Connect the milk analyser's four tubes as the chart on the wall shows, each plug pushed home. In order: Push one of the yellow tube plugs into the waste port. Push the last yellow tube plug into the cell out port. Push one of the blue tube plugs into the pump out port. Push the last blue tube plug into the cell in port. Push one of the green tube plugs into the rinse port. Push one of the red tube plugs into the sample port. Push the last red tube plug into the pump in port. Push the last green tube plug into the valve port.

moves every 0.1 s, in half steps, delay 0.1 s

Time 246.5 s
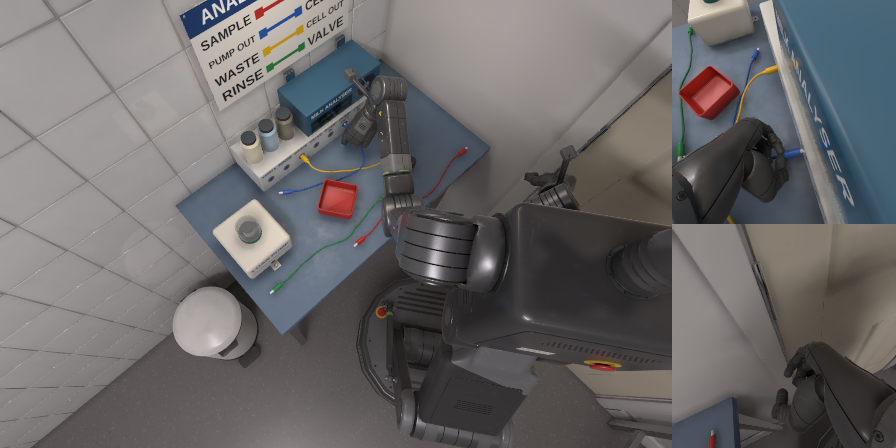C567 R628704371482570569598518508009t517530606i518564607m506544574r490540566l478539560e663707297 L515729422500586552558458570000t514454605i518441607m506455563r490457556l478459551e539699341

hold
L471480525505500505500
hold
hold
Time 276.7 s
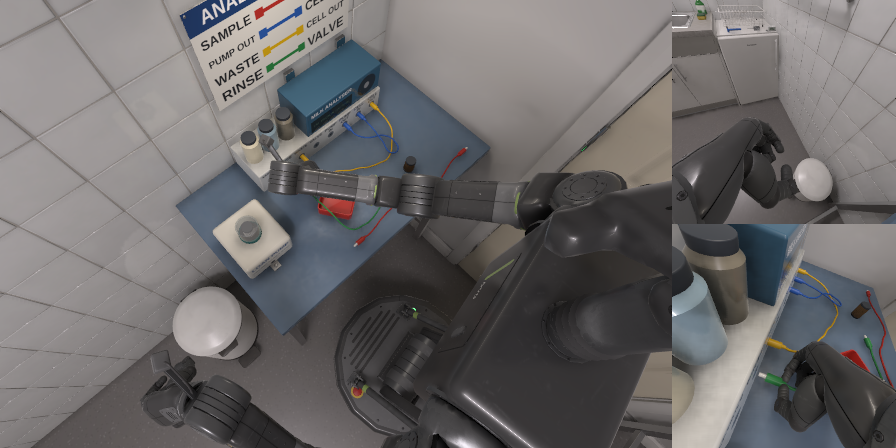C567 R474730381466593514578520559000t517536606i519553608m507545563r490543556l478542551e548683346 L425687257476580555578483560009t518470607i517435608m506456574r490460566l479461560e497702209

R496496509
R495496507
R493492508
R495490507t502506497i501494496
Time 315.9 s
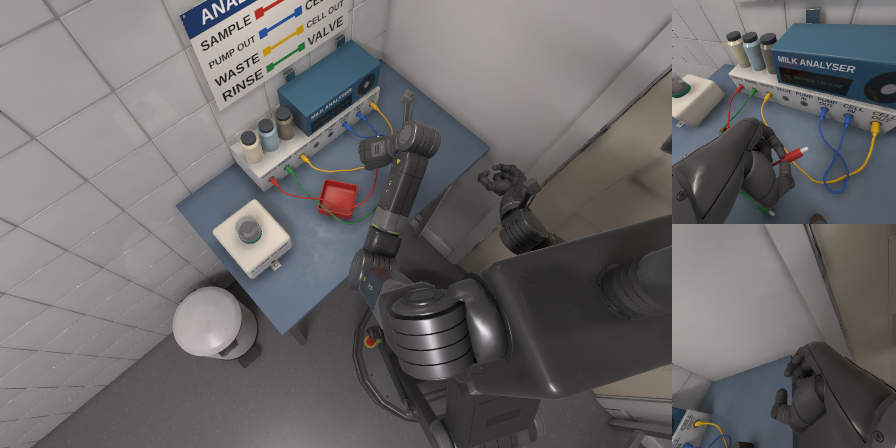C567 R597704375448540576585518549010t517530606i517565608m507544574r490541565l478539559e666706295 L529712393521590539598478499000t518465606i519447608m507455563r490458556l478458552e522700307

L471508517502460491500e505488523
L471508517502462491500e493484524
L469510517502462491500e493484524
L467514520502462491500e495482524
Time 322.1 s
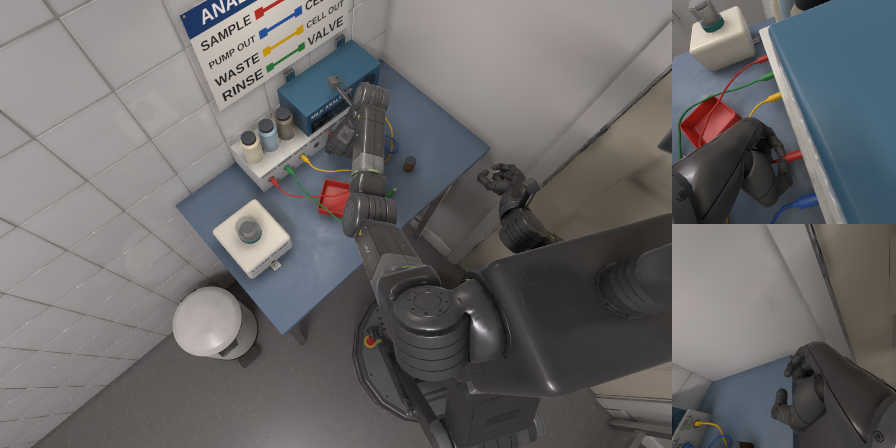C567 R596704375448540575585518549010t517530606i517565608m507544574r490541565l478539559e666707295 L503730412501590544563465570000t516462605i519447608m507455563r490457556l478458551e518679331

L502500498500500500500t501508502i498490499m500503509r500502508l501502507
Lt501509503i498489500m500502508r500501505l501501505
L500498498500500500500t500509503i498490501m500500507
L505484493503502503500t500503500i499496500r500500502l500500502
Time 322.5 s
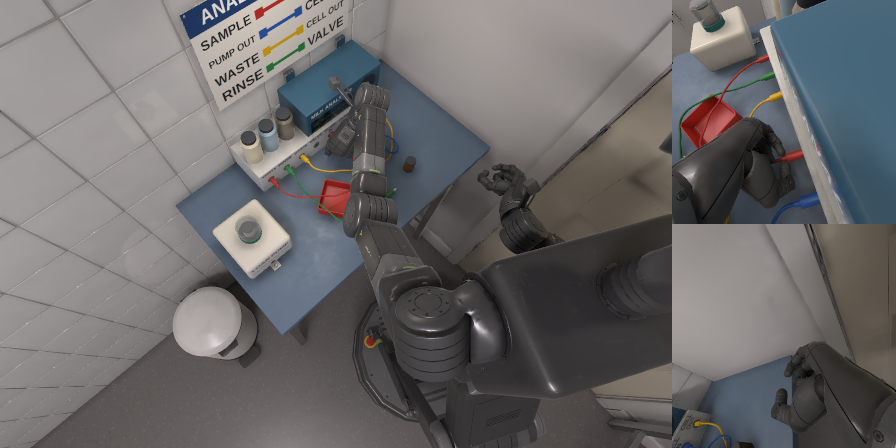C567 R597704375448540575585518549010t517530606i517565608m507544574r490541565l478539559e666707295 L504730412500590544563466570004t517468607i518439607m507458571r490459562l479460556e519679331

L511470483505506505500t500500499i500499500
L520460471508516508500i500501500r500500502l500500502
L526456461507526511500r500500502
L529462457505534511500e473540451
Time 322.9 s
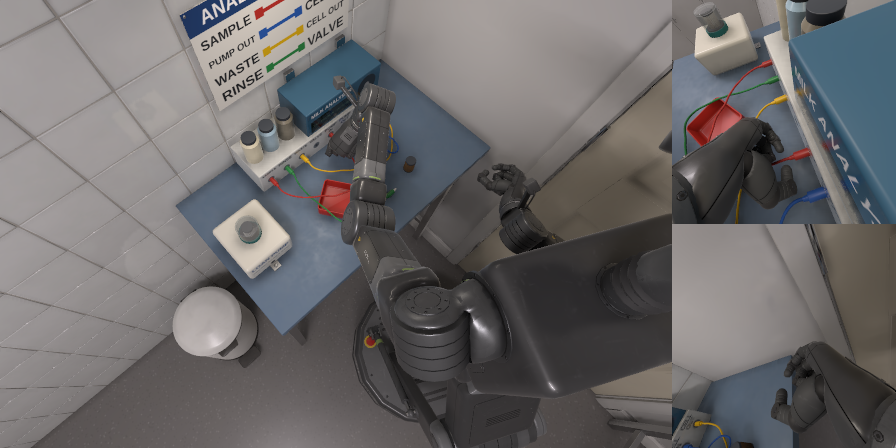C567 R597704375448540575585518550010t517530606i517565608m507544574r490541565l478539559e666707295 L506725409500588547567466566010t517471607i517435608m507456574r490459564l478461558e517684327

L529470457500538510500l501500501
L527482457498540511500
L527486457498540511500
L526490459498540511500
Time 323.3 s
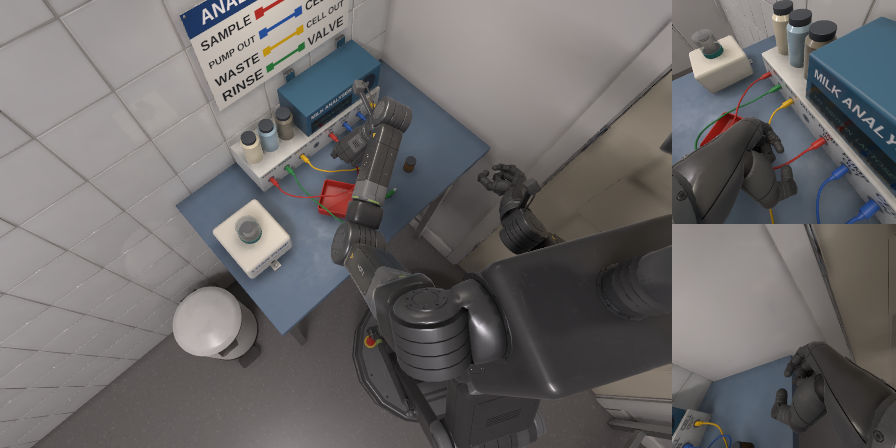C567 R597704375448540575585518550010t517530606i517565608m507544574r490541565l478539559e666706295 L511719401505588547583471547010t518471606i517435608m507456574r490459566l479461559e512691318

L526492461498540511500
L524494462498540511500
L524496462500540510500e463510461
L524498462500540510500
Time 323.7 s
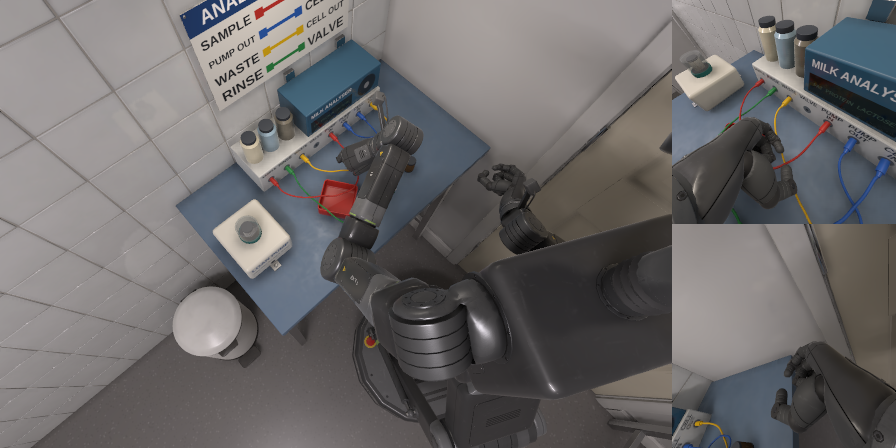C567 R597704375448540575585518550010t517530606i517565608m507544574r490541565l478539559e666706295 L517718393510589545595478523009t518471606i517435608m507456574r490459566l479461560e507695309

L525500464500540510500
L525500464500540510500
L523500464500540510500
L523502464500540510500
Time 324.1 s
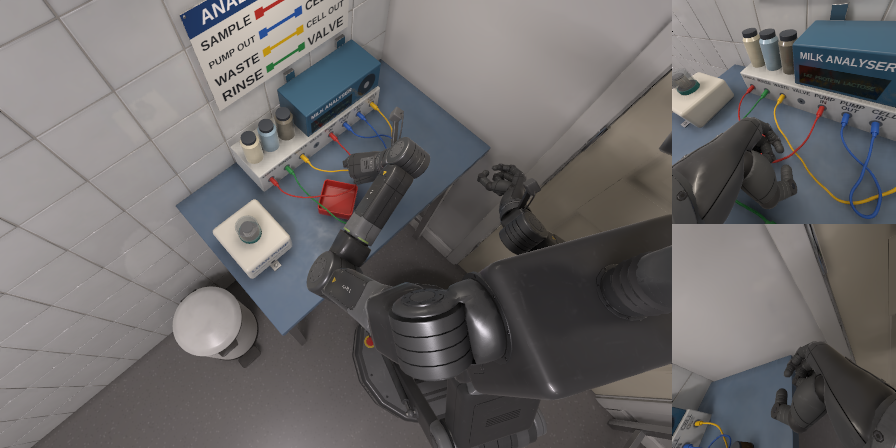C567 R597704375448540575585518550010t517530606i517565608m507544574r490541565l478539559e666707295 L522718386516590541599485496010t518471606i517435608m507456574r490459566l479461560e500696302

L525502464502540510500
L525504464502540510500e461492464
L525506464502540510500e459490464
L523508464502540510500e461488464
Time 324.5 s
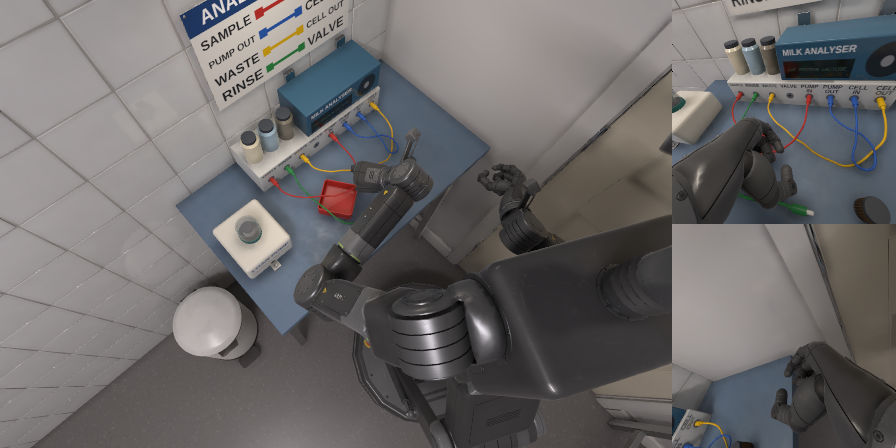C567 R597704375448540576585518550010t517530606i517565608m507544574r490541565l478539559e666706295 L527718378520591538595492469010t518471606i517435608m507456574r490459566l479461560e493696294

L524512462504540509500e462490459
L525516464504540509500e464488459
L523524466504538509500e467488462
L519530473502530508500
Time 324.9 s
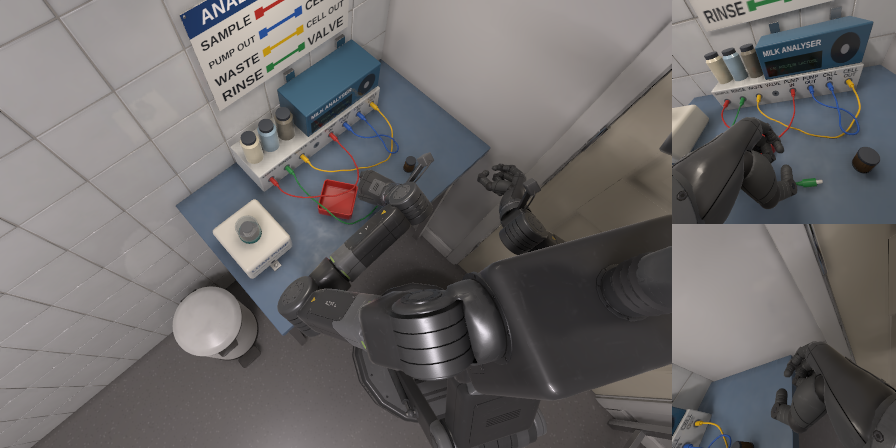C567 R597704375448540575585518550010t517530606i517565608m507544574r490541565l478539559e666706295 L532720371523591534583499445010t518471606i517435608m507456574r490459566l479461560e486693287

L513532483501520506500
L507522492
L502512498
hold
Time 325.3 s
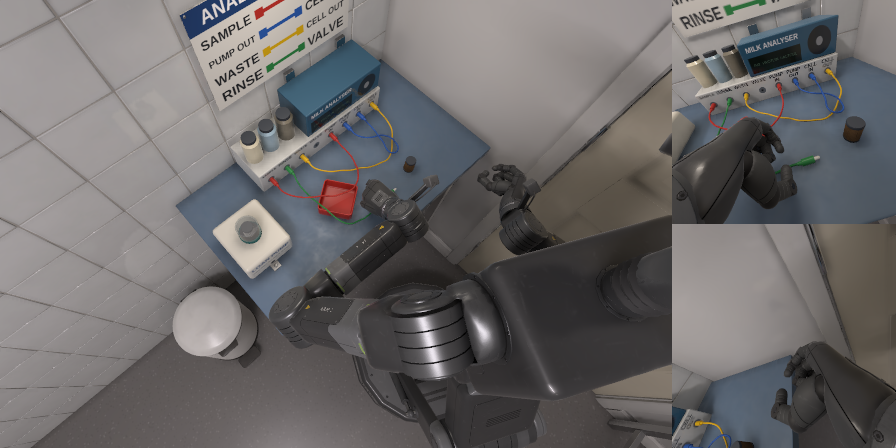C567 R597704375448540576585518550010t517530606i517565608m507544574r490541565l478539559e666707295 L534726366524592531574503433010t518471606i517435608m507456574r490459566l479461560e483692282

L500500502
L500498502
hold
hold
L501498504
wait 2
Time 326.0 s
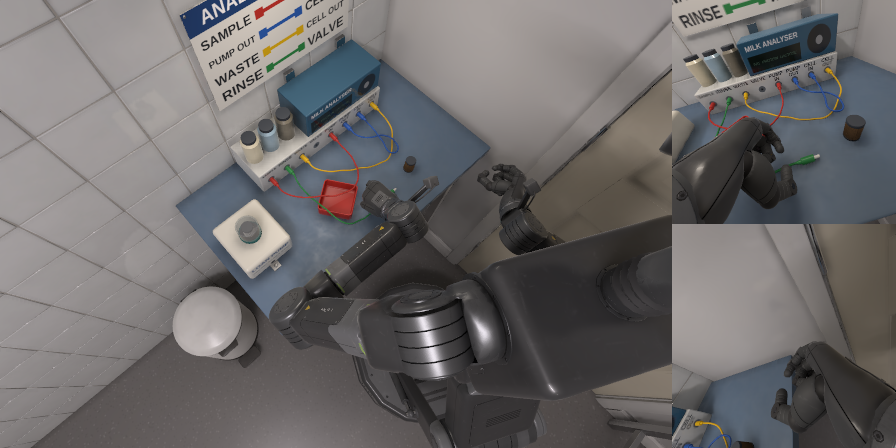C567 R597704375448540576585518550010t517530606i517565608m507544574r490541565l478539559e666707295 L535726366524592531574503433010t518471606i517435608m507456574r490459566l479461560e483693282

hold
L502512510498502502500
L508528517497502503500
L511544522495500505500
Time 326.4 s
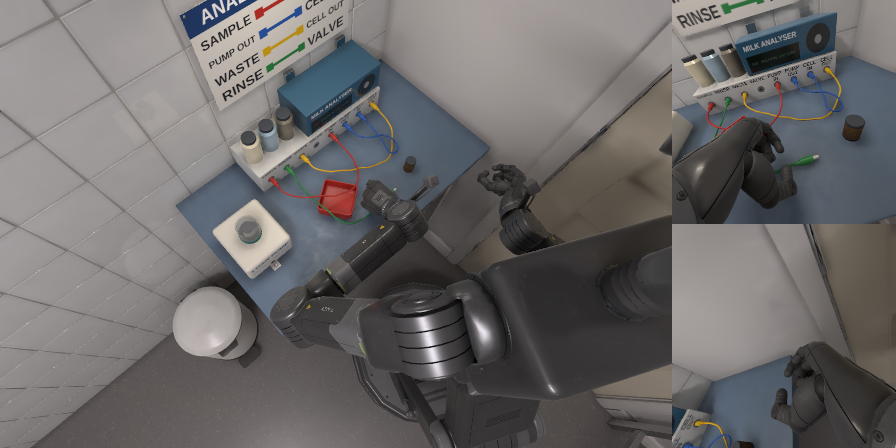C567 R596704375448540576585518550010t517530606i517565608m507544574r490541565l478539559e666707295 L535728367524592531574504432010t518471606i517435608m507456574r490459566l479461560e483693283

L513552520
L507544515497500503500e514508509
L506530507e505502505
L501512504
